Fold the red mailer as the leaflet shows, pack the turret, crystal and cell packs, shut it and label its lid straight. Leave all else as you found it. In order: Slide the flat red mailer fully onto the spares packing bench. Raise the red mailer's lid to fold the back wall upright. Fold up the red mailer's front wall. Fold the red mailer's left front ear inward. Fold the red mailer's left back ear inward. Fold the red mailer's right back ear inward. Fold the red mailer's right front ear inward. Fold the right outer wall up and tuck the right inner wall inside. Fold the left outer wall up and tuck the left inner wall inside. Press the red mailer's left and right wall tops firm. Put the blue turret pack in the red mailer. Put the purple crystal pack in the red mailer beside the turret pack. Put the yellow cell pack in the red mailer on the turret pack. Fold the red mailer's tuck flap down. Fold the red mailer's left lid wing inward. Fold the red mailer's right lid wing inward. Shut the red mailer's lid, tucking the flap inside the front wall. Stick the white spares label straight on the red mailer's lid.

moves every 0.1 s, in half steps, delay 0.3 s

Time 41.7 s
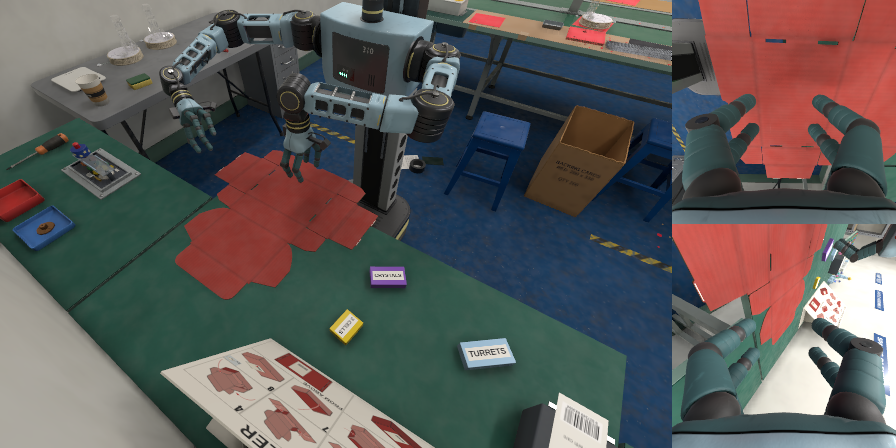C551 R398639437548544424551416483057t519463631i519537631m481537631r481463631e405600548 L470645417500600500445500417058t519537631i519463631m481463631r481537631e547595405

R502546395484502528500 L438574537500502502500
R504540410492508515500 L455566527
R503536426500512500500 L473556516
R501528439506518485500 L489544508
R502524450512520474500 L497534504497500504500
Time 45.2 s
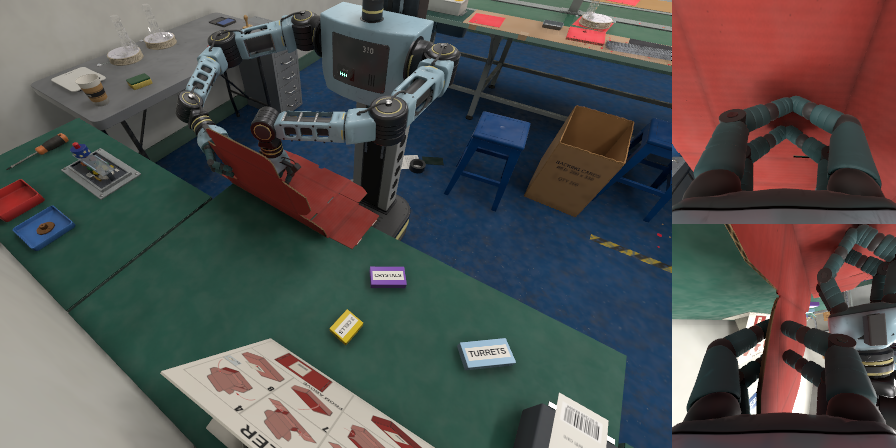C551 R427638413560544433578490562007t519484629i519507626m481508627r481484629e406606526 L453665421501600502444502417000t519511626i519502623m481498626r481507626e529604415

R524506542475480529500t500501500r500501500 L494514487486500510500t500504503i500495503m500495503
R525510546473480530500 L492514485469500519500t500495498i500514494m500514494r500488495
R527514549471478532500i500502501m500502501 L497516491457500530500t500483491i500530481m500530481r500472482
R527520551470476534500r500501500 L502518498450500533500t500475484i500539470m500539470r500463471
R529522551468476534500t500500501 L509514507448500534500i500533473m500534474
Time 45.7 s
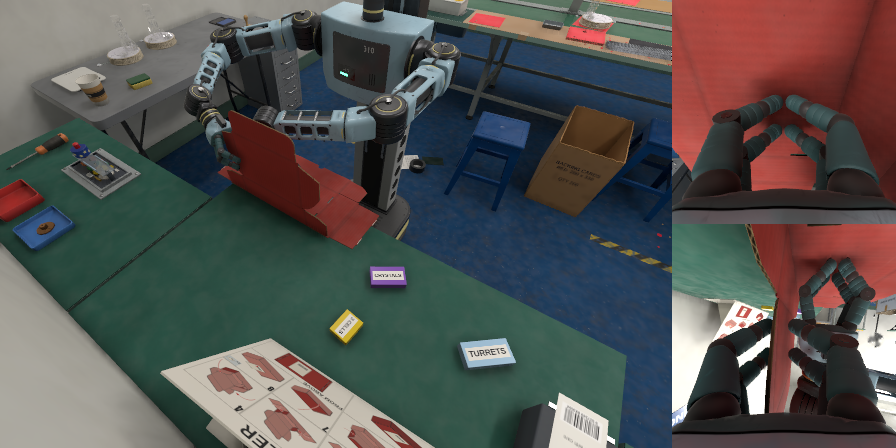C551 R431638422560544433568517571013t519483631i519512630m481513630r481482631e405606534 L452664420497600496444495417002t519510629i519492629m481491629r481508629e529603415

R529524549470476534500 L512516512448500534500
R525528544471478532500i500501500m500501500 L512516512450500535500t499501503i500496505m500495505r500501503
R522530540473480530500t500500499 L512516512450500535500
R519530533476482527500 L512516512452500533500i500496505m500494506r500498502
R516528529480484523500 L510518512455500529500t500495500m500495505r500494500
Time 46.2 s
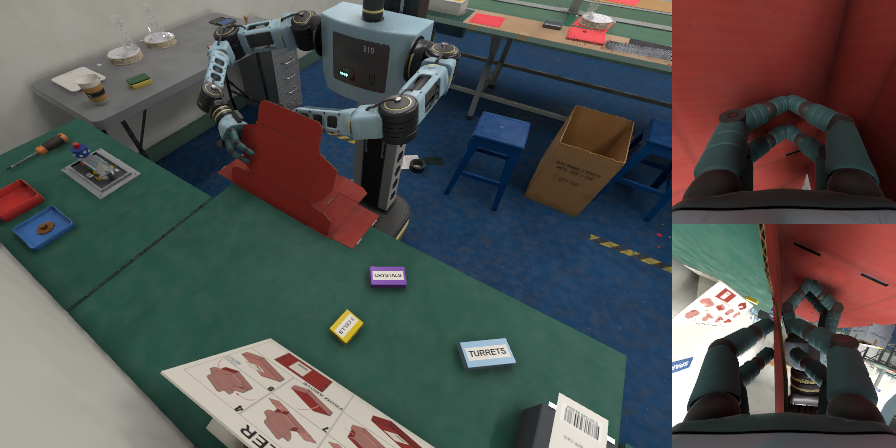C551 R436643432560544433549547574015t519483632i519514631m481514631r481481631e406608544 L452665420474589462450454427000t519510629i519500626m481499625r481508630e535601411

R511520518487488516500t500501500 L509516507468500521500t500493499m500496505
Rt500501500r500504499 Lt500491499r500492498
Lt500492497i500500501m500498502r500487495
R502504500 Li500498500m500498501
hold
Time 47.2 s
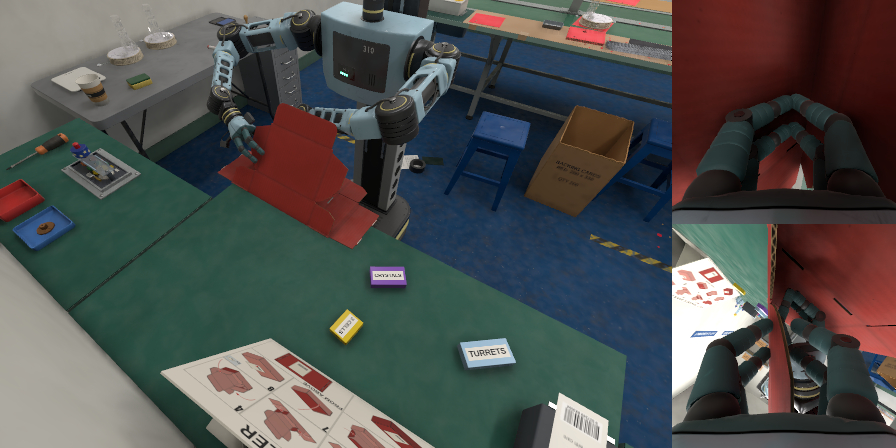C551 R439647437560544433533563570016t519482631i519515631m481515631r481477632e407609549 L453665422459569441461428443000t518512632i519502628m481502628r481512634e534602411

Lr500491496
L504504503t500488495i500509495m500509495r500480490
L504512503498498502500t500476486i500524482m500524482r500464475
L506518503495498503500t500468478i500535469m500534469r500455460
L506520503m500533470r500455460
Lm500532471
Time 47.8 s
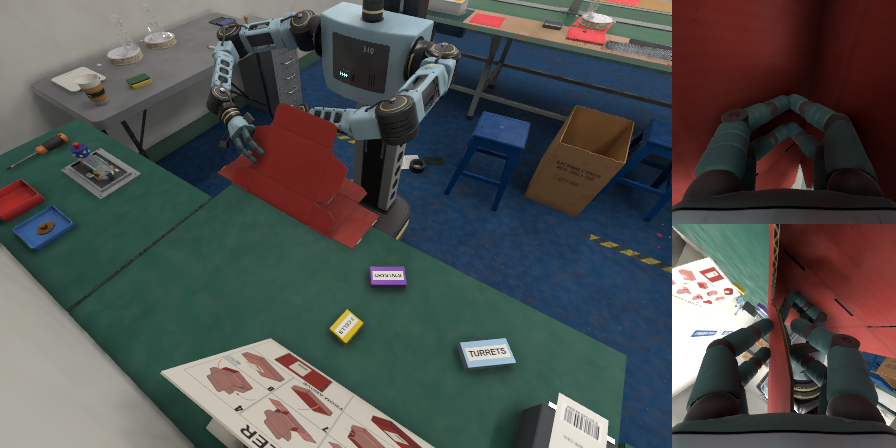C551 R439647437560544433532563570016t519482631i519515631m481515631r481477632e407609549 L453665422459569441461428443000t518510631i519500628m481501627r481509633e534602412

Lr500454460
Li500532471
hold
Lt500470481i500528475m500528475r500457464
Lt500476486i500521483m500521483r500463474
Lt500482491i500513490m500514490r500471482
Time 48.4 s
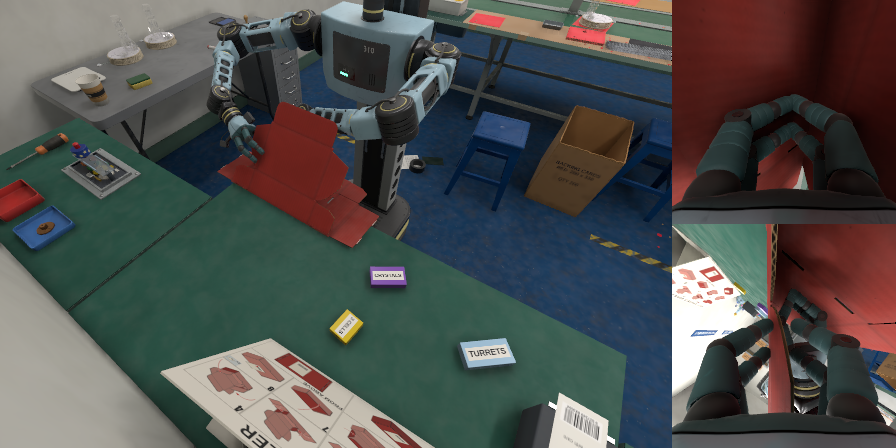C551 R439647437560544433532564570016t519482631i519515631m481515631r481477632e407609549 L453665422459569440461428443000t518512632i519503627m481502626r481511633e534602412

Lt500488495i500505496m500505496r500481490
Lt500495498i500495501m500495501r500491496
Lt500496499i500493502m500493502r500493497
Lt500497499
Li500493502m500493501
Lr500492497
Lr500493497
hold
Li500493502m500493502
Lt500497499
hold
Li500492502m500492502
Lr500494498
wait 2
Lm500492502
hold
Rr500505499 Li500492502
R491486480514508486500r500502499 Lr500495498
R475464452532522466500t500499500r500499500 Lm500492502
R463448425546534449500t500497500i500503500m500503500r500497500 Lt500498499m500491502
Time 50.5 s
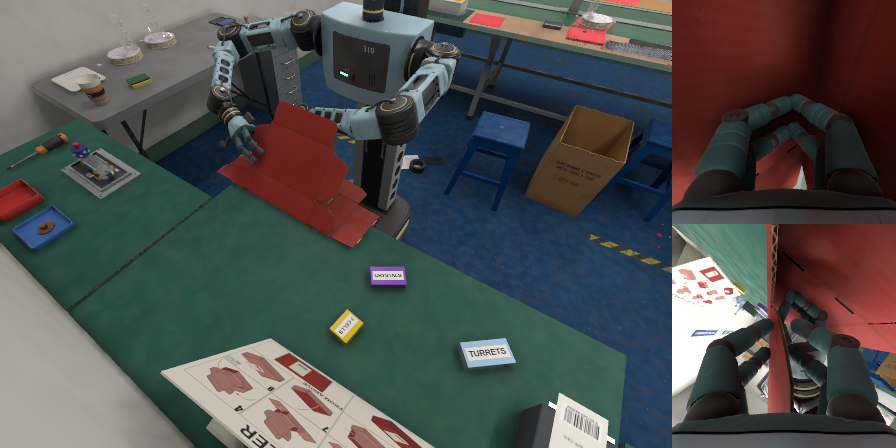C551 R439647437560544433532564570016t519482631i519515631m481515631r481477632e407609549 L453665422459569441461428442000t518513632i519502626m481501626r481512633e534602411

R457448412556542440500t500495500i500505500m500505500r500494500 Li500493504r500494498
R455458410558544436500t500489500i500515500m500514500r500488500 Li500493504
R456474408561546435500t500481500i500523500m500522500r500480499
R455488410559548434500r500485499
R457502412556550436500m500513500
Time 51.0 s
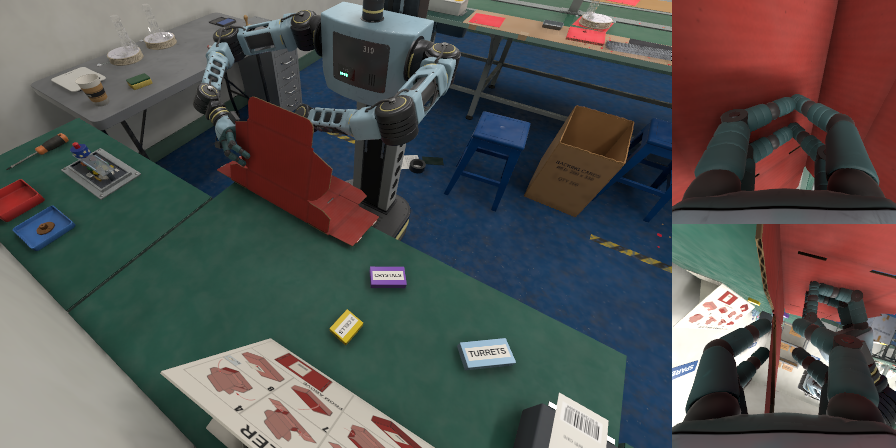C551 R432639424560544433563526574027t519476631i519520631m481520631r481472632e405608537 L453665422459569440462427443000t518514632i519503624m481502623r481512633e534602412

R456512420554552438500i500506500r500498500
R452520432552556439500r500502500
R442522457542554448500r500502500
R431518487530550460500
R418510518518542474500 L516508499498500498500t500501500i500488505m500486505r500498499
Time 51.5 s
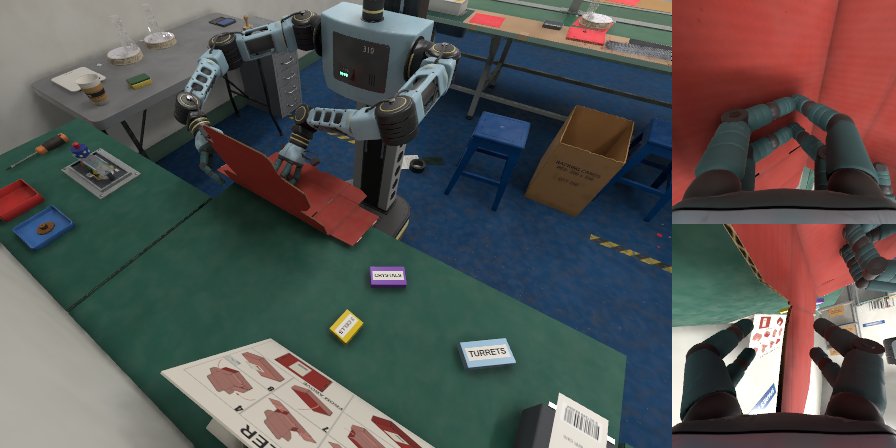C551 R423639407557544431582467547062t519461631i519539631m481539631r481458631e407607520 L453665422459569440462427443000t518514632i519503624m481502623r481512633e534602412

R408504544508534487500t500501500i500499500m500499500r500501500 L533492495503500496500t500511501i500475506m500474506r500511501
R432496570506518513500t500503500i500495500m500495500r500505500e483474570 L552478488505500495500t500521501i500462506m500463506r500523501
R478490592508496542500t500511499i500484498m500484498r500516498e484454589 L562464481507500493500t500521500i500464505m500464505r500525500
R520482606512478567500t500501500i500499500m500499500r500501500e487438595 L567460484509500493500t500513499i500467503m500468503r500517499
R539478613514468579500t500499500m500502500r500499500e495438594 L568460490511500492500t500504499i500473502m500474503r500507498e541482482
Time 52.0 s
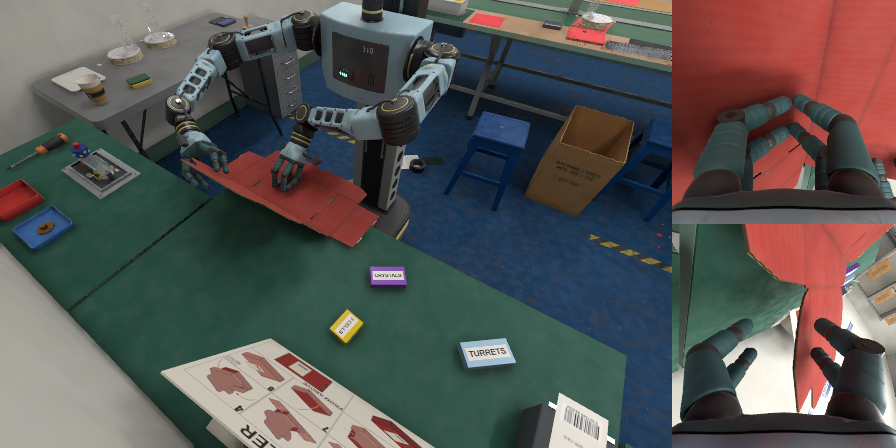C551 R406642411544545422583448518061t519461631i519538631m481539631r481460631e406605526 L456664421460571442461429441016t518523633i519491627m481490626r481520634e537601410

R549478601523472576500e498458562 L571466509511500492500t500499499i500480501m500482502r500501499e554476480
R559480578531484563500e504446541 L578474530514500490500r500498499e549480485
R573492540542508543500e504446490 L585484552514500490500t500498499i500502500m500503500e536486487
R587504501551534522500e504438432 L591490567514500490500i500509500m500509500r500498499e530494490
R597518473557556509500 L592496571511498492500t500499500i500511500m500510500e524498492
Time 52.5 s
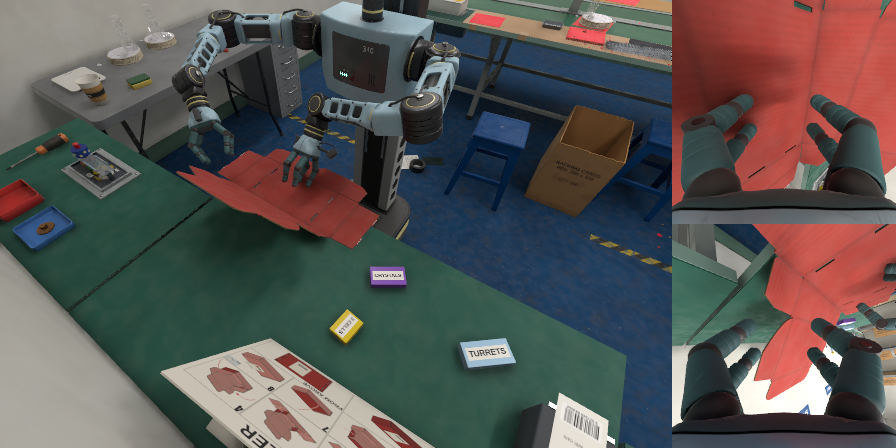C551 R413639431528571435595488527057t519463631i519537631m481536631r481464631e405594543 L470657421464577447457436436061t518534632i519457631m481457631r481535632e548595404

R602524457561568501500 L590502571511498492500t500499500m500507500r500499499
R605526451561574499500 L579514565509500491500t500499500
R605526449561574497500 L566528559507500493500t500499500r500499500
R603530451557572495500 L544528543505500497500i500502500m500502500
R598538455553568496500 Lt500499500r500499500
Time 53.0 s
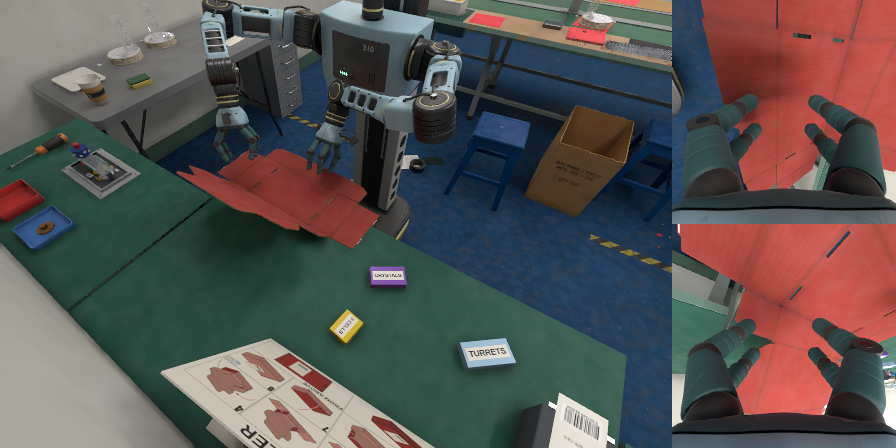C551 R430642427505593463599491490057t519463631i519537631m481537631r481464631e408582521 L488656435468583454454444431050t518533631i519467631m481467631r481533631e553595403

R580556464543554497500 L509506509r500499500
R556578478529536498500
R530588488514520498500
R512586498
R504572501
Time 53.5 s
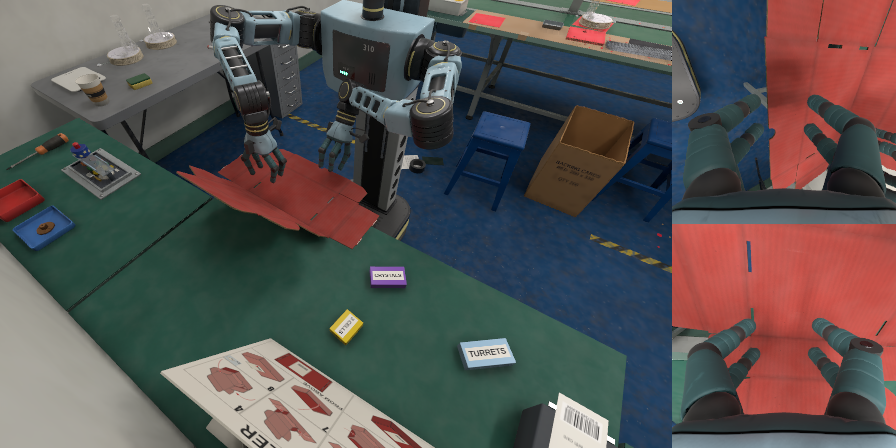C551 R448652419499600498585500447057t519463631i519537631m481537631r481464631e423582492 L493660440470584456453446430047t518532631i519468631m481468631r481532631e552598403

R502554502
R502534502
R502522502
hold
Rm500501501 L498500498
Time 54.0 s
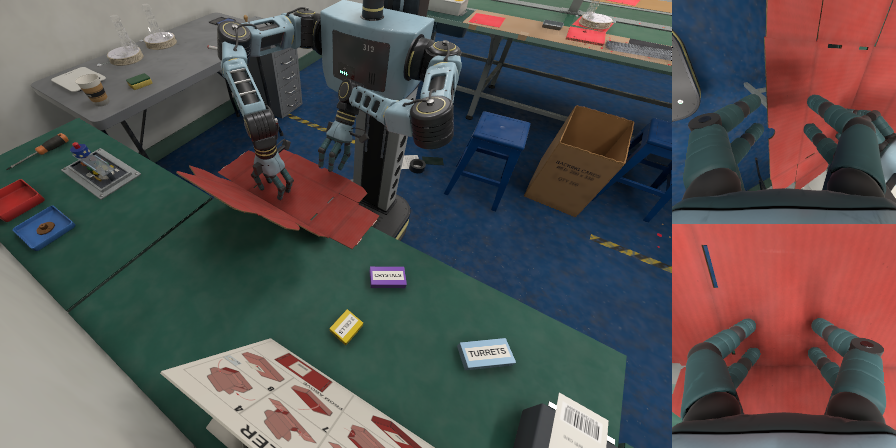C551 R449664419500600500583500444057t519463631i519537631m481536631r481463631e425588488 L493659440470584455453446430047t518532631i519468631m481468631r481532631e552598403

Rt500500501m500502501r500500501
R499522504
Ri500502501
Rm500503501
L498500500
L496500497
Ri500503502m500503501
Rt500500501
Rm500504501
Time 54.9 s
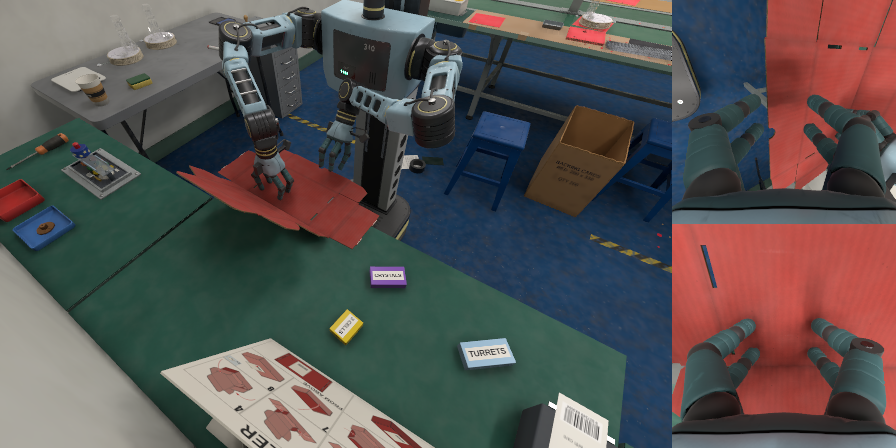C551 R449664418499600500583500444057t519463631i519536631m481536631r481463631e425588488 L493659440470584455453446430047t518532631i519468631m481468631r481532631e552598403

hold
Ri500503501
Rr500499500 L500506500
L507520497500502498500
L509534491502504498500
Rm500504500 L505536479
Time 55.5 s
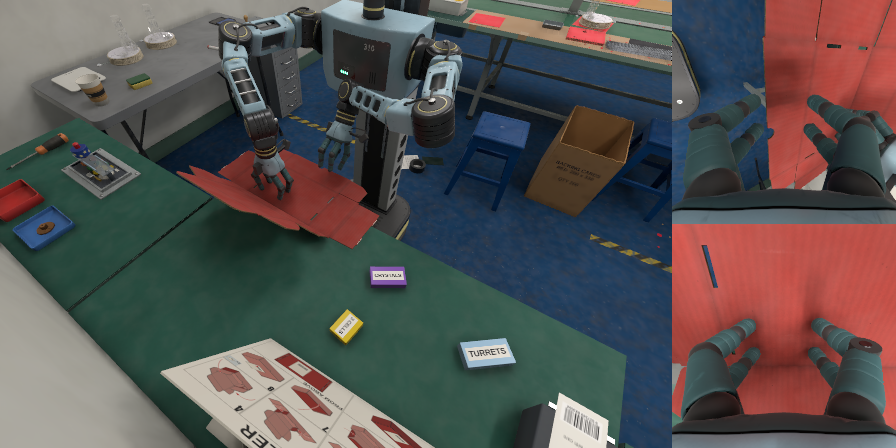C551 R449664419500600500583500444057t519463631i519536631m481536631r481464631e425588488 L493659440470584455453446430047t518532631i519468631m481468631r481532631e552598403

L497528469500504498500
Ri500504500m500505500r500498500 L488510462
Rt500499500 L481494463500502500500
L487474470
Ri500504501 L493458479
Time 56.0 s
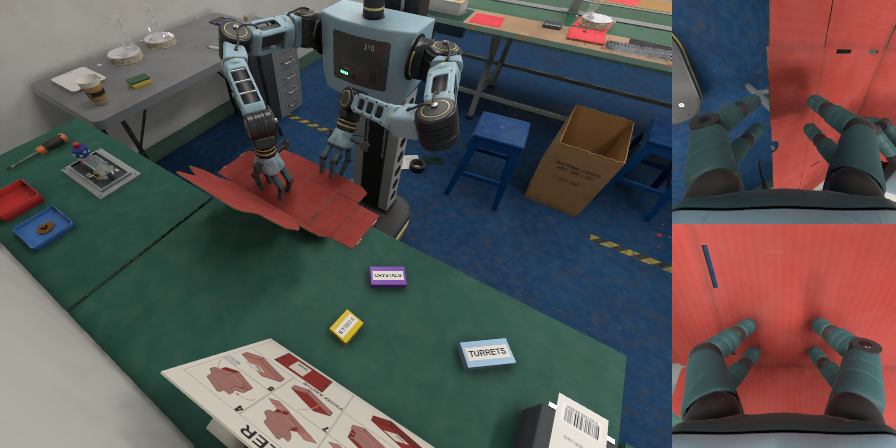C551 R449664419500600500583500444057t519463631i519536631m481537631r481463631e425588488 L493665436469585457451447431047t518532631i519468631m481468631r481532631e556599402

L497448479
L498446475i500504500m500504500e523462497
Ri500504501 L495448467i500506500m500506500e529464496
Rm500503501 L494450463i500507500m500507500
L488456458i500507500m500508500
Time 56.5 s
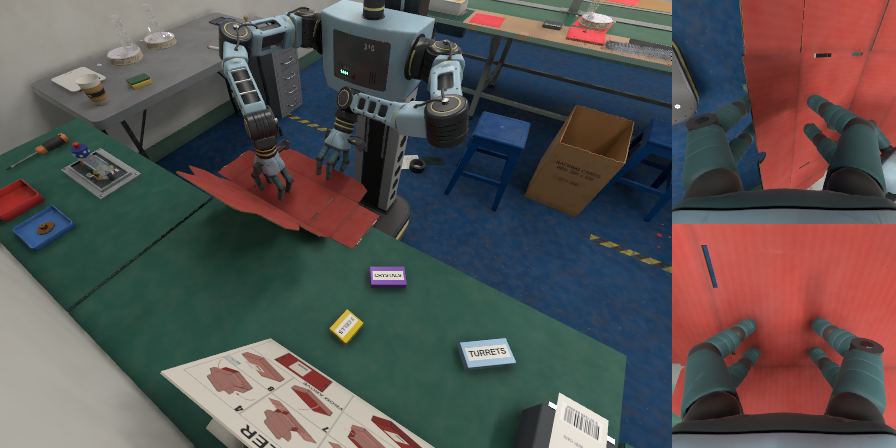C551 R449664419500600500583500444057t519463631i519537631m481538631r481464631e425588488 L491659431469585457451447431051t518532631i519464631m481464631r481532631e560595401

Rr500497501 L485462453i500507500m500508500
L482470449i500508500
L478478444m500508499
Rt500498501m500502500 L474488445i500507499m500508499
Ri500505501 L470496445i500507499
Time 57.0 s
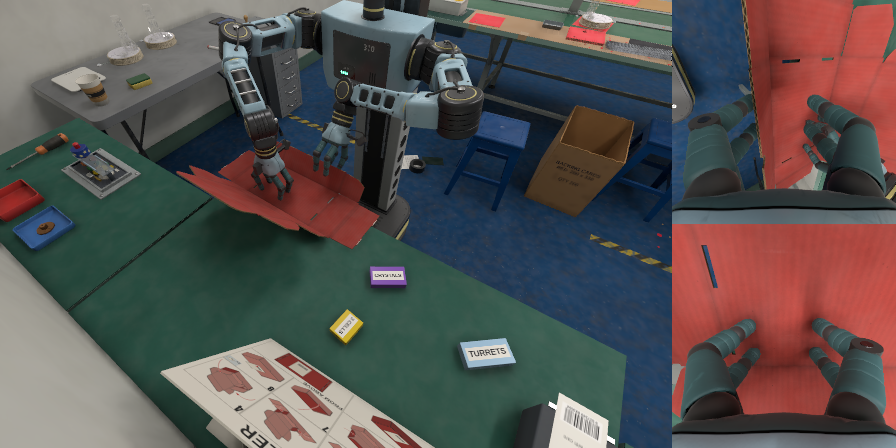C551 R449664419500600499583500444057t519463631i519537631m481538631r481464631e425589488 L489650424469585457451447431049t518532631i519467632m481466632r481532631e566590401

L470506449m500507499
Rr500497500 L469514451i500506499
L472520457e490502500
L477520466m500506499e490504500
L485516477
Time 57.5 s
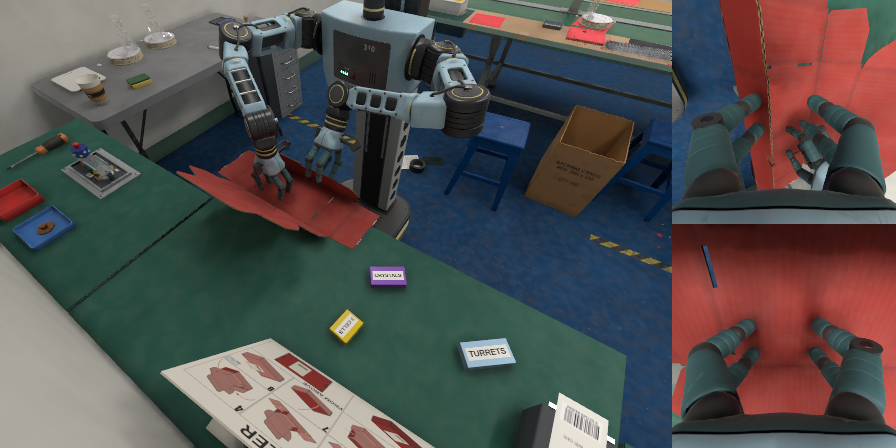C551 R449664418500600500583500444057t519463631i519536631m481537631r481463631e425589488 L484649414469585457451447431046t518532631i519469631m481469631r481532631e566591401

Ri500506501 Li500503499m500504499
hold
Li500502500
Li500502500m500503500
hold
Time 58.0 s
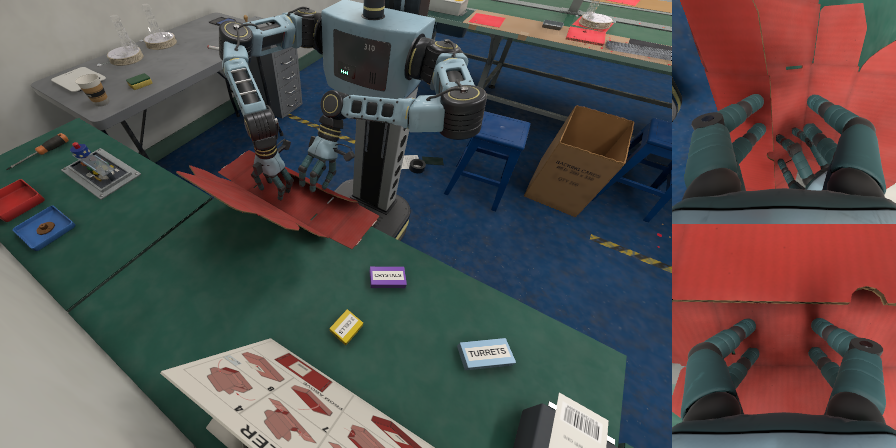C551 R449664418500600500582500443057t519463631i519536631m481537631r481462631e425588488 L481651410469585458450448431045t518532631i519471630m481471631r481532631e565591401

Rr500499500 Li500501500m500502500
Ri500507501
Li500501500
Rr500500501
Rr500501500 Li500500501m500502501
Rm500501500
Lm500501501
hold
Rt500497500i500507501 L497506495i500499500
Rm500501501 Lm500501500
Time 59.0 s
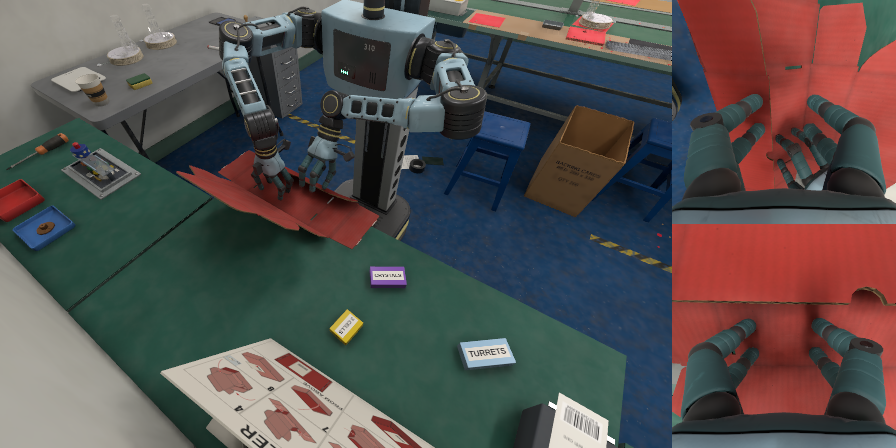C551 R449664419500600500582500443057t519463631i519537631m481538631r481462631e425588488 L481651409469585458450448431046t518532631i519470631m481470631r481532631e565591401

Rr500501500
hold
Rr500502500
Li500499501
Rt500497501i500508501 Lt500501500i500498501m500500501r500501500
Rm500501500 L505498509t500505500i500492501m500494501r500505500
Rm500501500 L518484529t500502500i500495501m500497501r500501500
Rm500499500r500502500 L529478549t500507500i500489500m500489500r500507500
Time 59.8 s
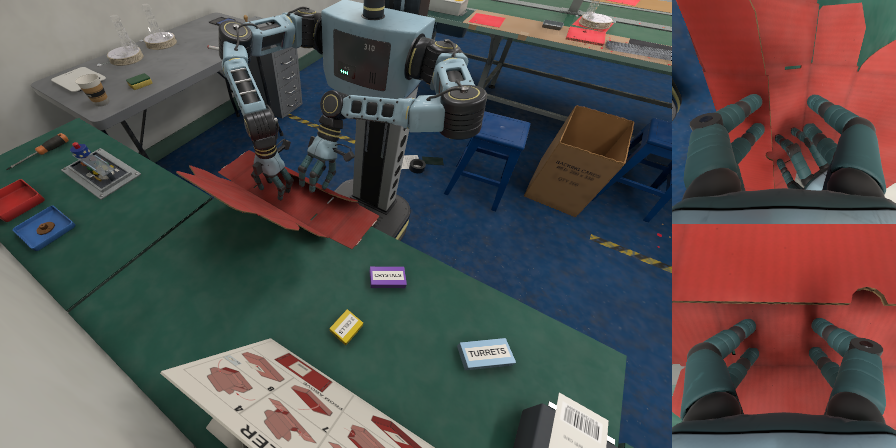C551 R449664419500600499582499443057t518463631i519537631m481538631r481462631e425588488 L481651409469585457450447431046t518532631i519469631m481469631r481532631e565591401

Rm500499500 L537478560500498500500t500501500i500499500m500494500r500501500
L542482553507486497500t500512500i500489499m500481499r500513500
Rr500503501 L549482536513468494500t500522500i500480500m500470497r500523500
L557476513524446492500t500527500i500473500m500470498r500529500e508488501
L563470496530428488500i500479499m500483499e516486500
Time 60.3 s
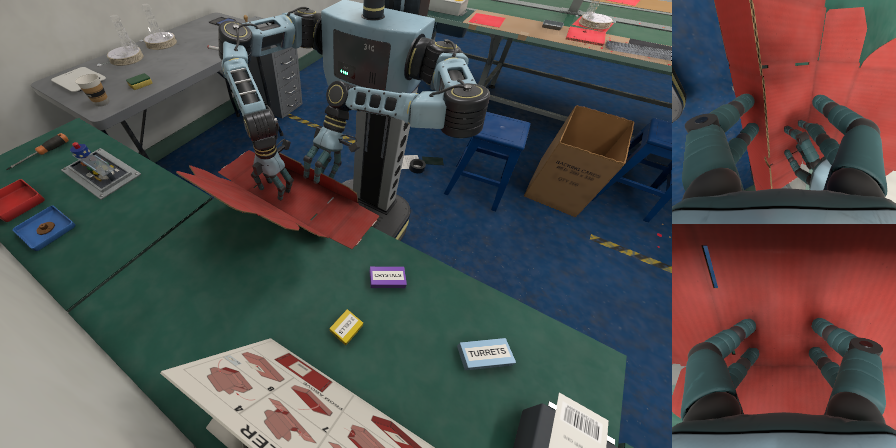C551 R449664419500600500582500443057t519463631i519537631m481538631r481462631e425588488 L486647418470585457452448430062t518539631i519461632m481459632r481537631e567590401

Rr500503500 L571472483536416489500t500510499e532488501
L579478476537412494500m500501501r500504499
Rt500496500 L583490474535408499500t500501500
L587500473532406505500
Ri500509500 L589508477529404509500
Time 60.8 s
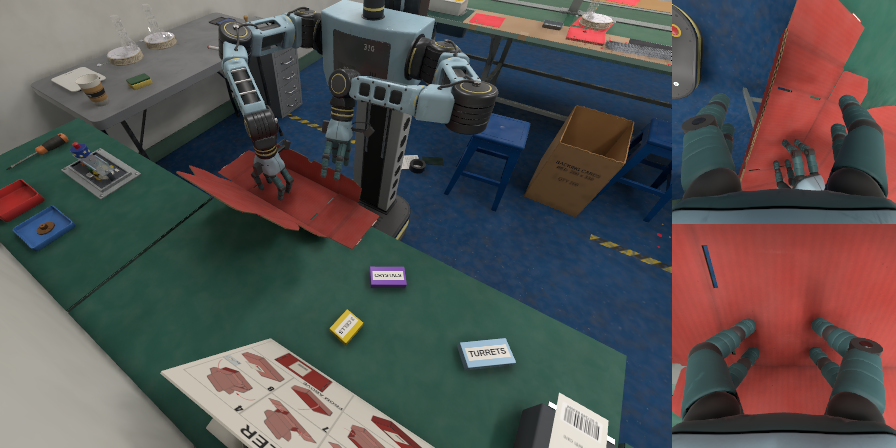C551 R449664419500600500582500443057t519463631i519537631m481538631r481462631e425588488 L500643417493594467489466407112t518566631i519435631m481433630r481566631e572588401

L592512480529404511500
Rr500504500 L591516486529406511500
Rt500496501 L588518491527408510500
L572532493523422508500
Ri500509501 L552548492517442505500
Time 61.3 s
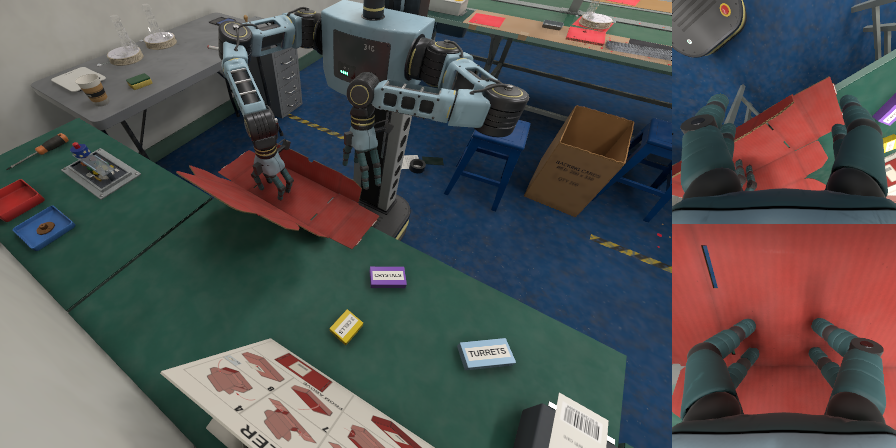C551 R449664418500600500582500443057t519463631i519537631m481537631r481462631e425588488 L518644413502599487552488415112t518566631i519434631m481434631r481566631e591592404

L523560479512464504500
L500562464
L478550444502492500500e479510489
L463532427e461502480
L450518417
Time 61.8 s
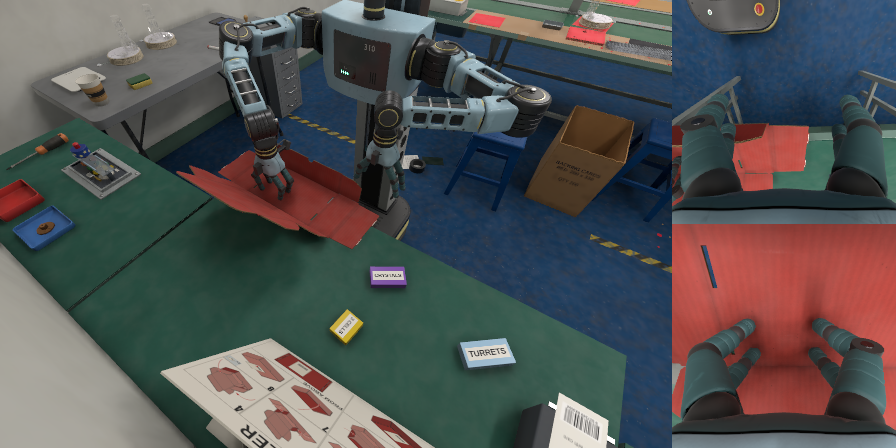C551 R449664418500600500583500444058t519463631i519537631m481537631r481464631e425588488 L528653410500600500581500441112t518566631i519434631m481434631r481566631e603596409

L443512412
Ri500509501 L435508421
Rr500502501 L426506440
L422504470
L421500500
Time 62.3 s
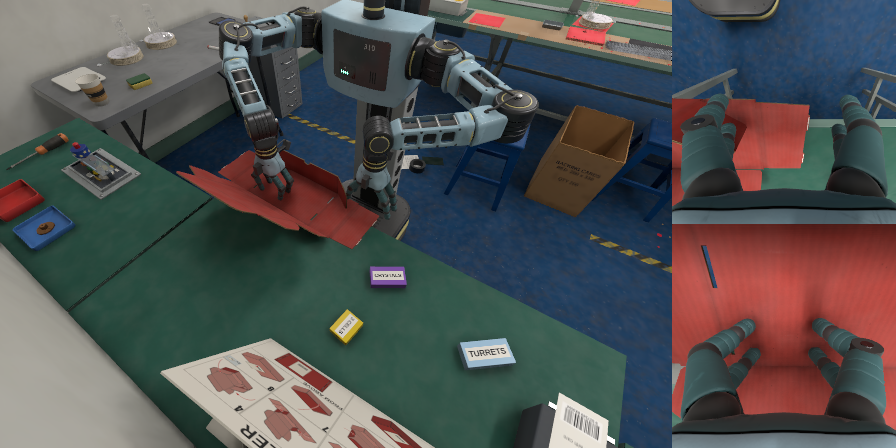C551 R449664418500600500583500444058t519463631i519537631m481537631r481464631e425588488 L518658394500600501581500442112t518566631i519434631m481434631r481566631e593597405

Rt500497500m500500501r500501500 L427500527
L436502545
L451504555
L464506559e468500497
L477508555i500498499e480498497
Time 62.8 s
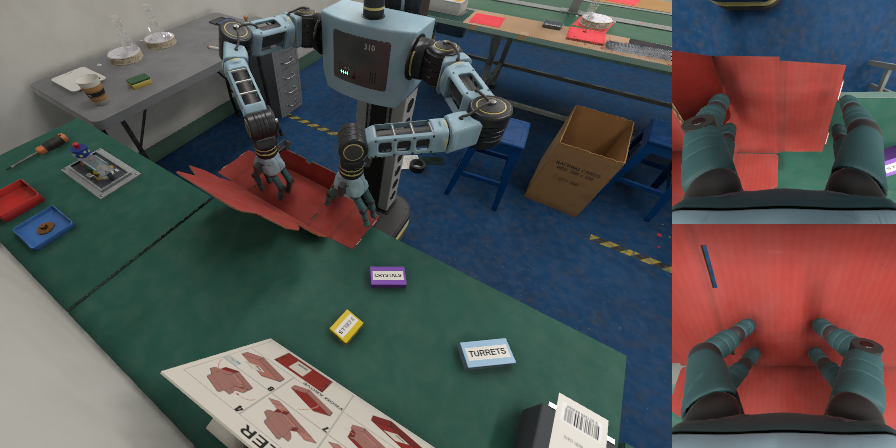C551 R449664418500600500583500444058t519463631i519537631m481537631r481464631e425588488 L504658394500600500581500442112t518566631i519435631m481434631r481566631e579598401

Rt500497501 L486508548i500497499
L494506536
Rr500500501 L497502522i500497499
L498502510
Rr500499500
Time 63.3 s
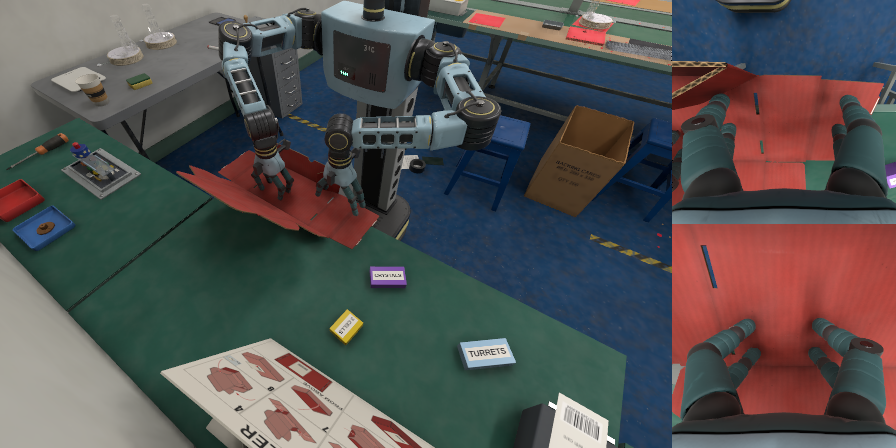C551 R449664418500600499583500444058t519463631i519537631m481537631r481464631e425589488 L499660404500600500581500442112t518566631i519435631m481434631r481566631e575598401

hold
hold
hold
Rr500499500 L501500494
Rt500498500 L509492469
L521482441i500499500
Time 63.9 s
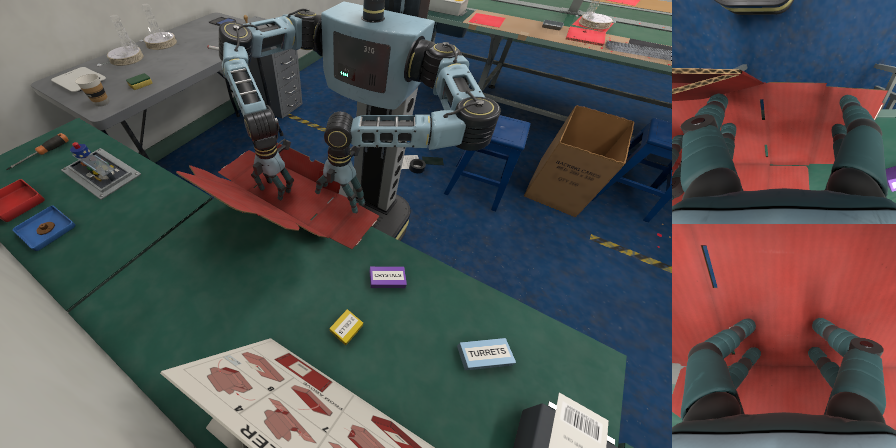C551 R449664418500600500583500444058t519463631i519538631m481537631r481464631e425589488 L499660405500600500581500442112t518566631i519434631m481434631r481566631e575598401

Rr500498500 L539478417
Ri500508500 L557480408
L568484401i500501501
Ri500507501 L571488398
Rm500500499 L555492395498500500500i500502500
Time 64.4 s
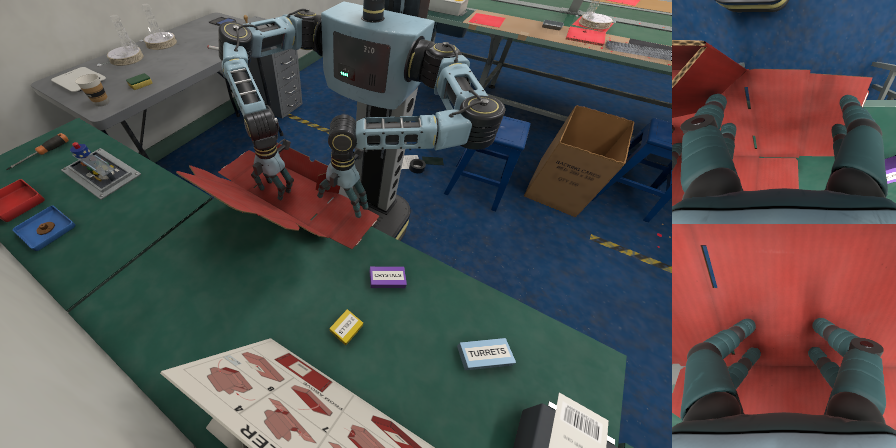C551 R449664418500600499583499444058t519463631i519538631m481537631r481464631e425589488 L503657396500600500581500442112t518566631i519432631m481434631r481566631e580597401

Rm500501500 L533494392496500501500
L497496390491500505500
Ri500505501r500498501 L467498390487500506500
L444500390485500508500
Rt500499501 L435500395484500510500
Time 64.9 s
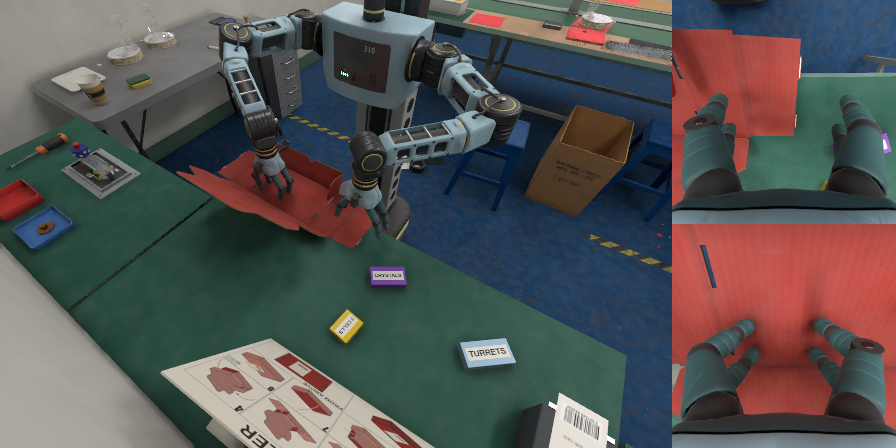C551 R449664418500600500583500444060t519462631i519539631m481537631r481463631e425589488 L514655375499600500581501442112t518566631i519434631m481434631r481566631e584597402

Ri500504501 L429502410484500510500
L426504430484500510500
L426508466
Ri500503500r500497500 L433510502
L456512536498500500500e478498501
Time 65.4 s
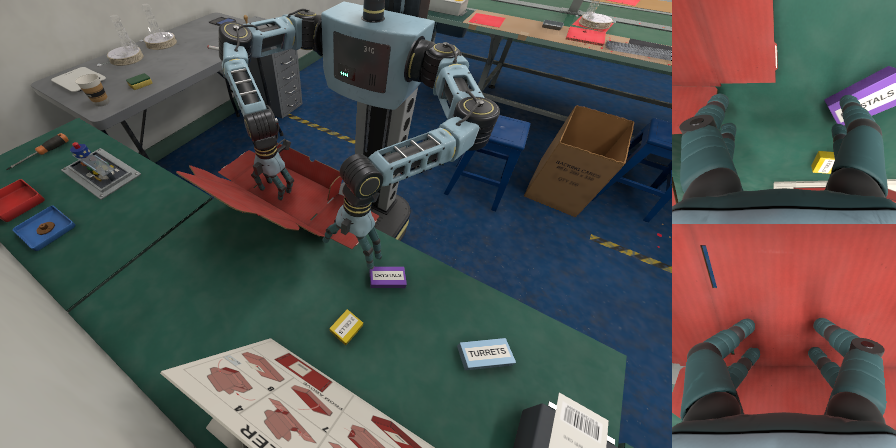C551 R449664418500600500583500444060t519462631i519539631m481537631r481463631e425589488 L503655354493599492581501442112t518566631i519434631m481434631r481566631e568598401

L483512558507500495500
Ri500502500 L515508573514500490500
Rt500500501i500502501 L536506582520500487500i500499500
L546498584518500487500
Ri500501501r500499500 L543494588514500490500
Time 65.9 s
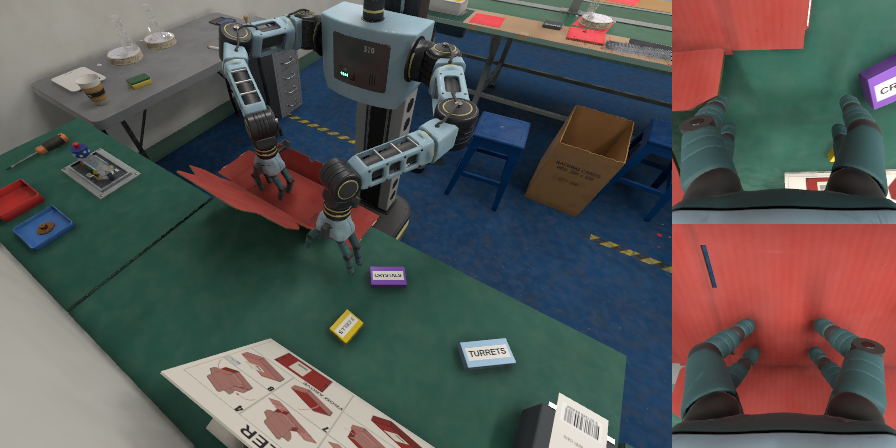C551 R449664418500600500583500444060t519462631i519539631m481537631r481462631e425589488 L494657357493599490581500442112t518566631i519435631m481434631r481566631e564598401

Rr500501500 L523486585509500493500i500499500
L502482581
Ri500500501r500502500 L475486571
Rt500501500 L454492560
L440502547
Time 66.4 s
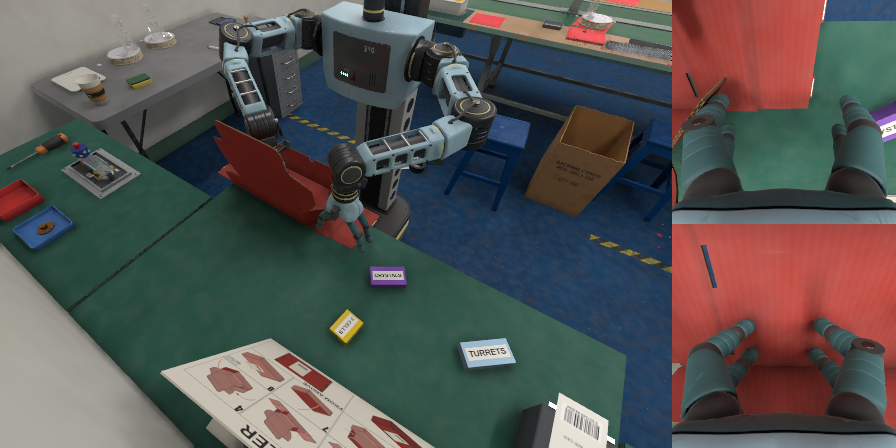C551 R449664418500600500583500444060t519462631i519539631m481537631r481462631e425589488 L502655375499600499581500442112t518566631i519435631m481434631r481566631e574597401

Ri500499501 L436510535
Rm500501501 L438516521
L442520511m500497499
Ri500498501 L451520503
L460520498m500496498
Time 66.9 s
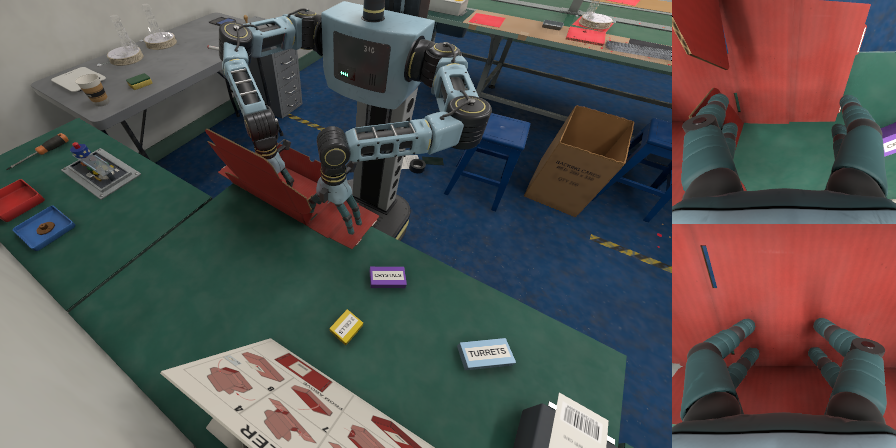C551 R449664418500600500583500444060t519462631i519539631m481537631r481462631e425589488 L493655384500600500581500442112t518566631i519434631m481436632r481566631e566597401

Ri500497501r500501500 L474514496
hold
Rr500502500 L494504499m500498499
hold
Ri500496500
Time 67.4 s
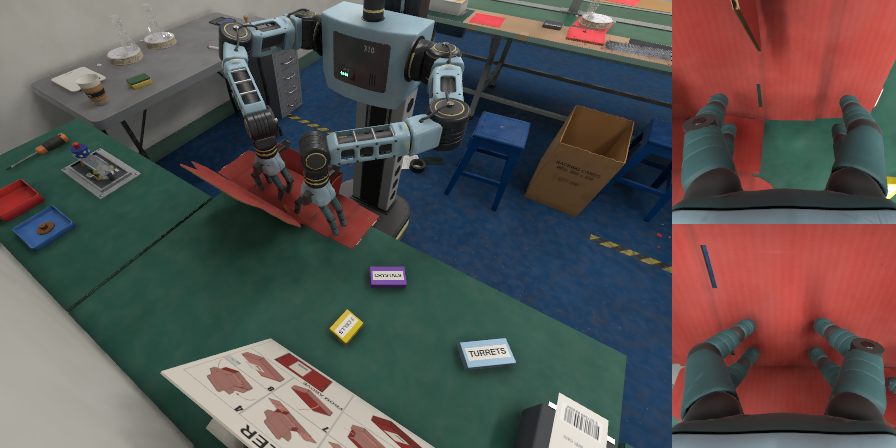C551 R449664418500600499583500444060t519463631i519539631m481537631r481462631e425589488 L484659385500600500581500442112t518566631i519434631m481434631r481566631e558599402

Rt500501500 Lm500499500
Ri500495500 L510492500
L531476499
L551458498m500500501
Rt501502501i500494501 L563448498m500501501
Rm500501500 L558442503t500488500i500512500m500514501r500488500e557470497
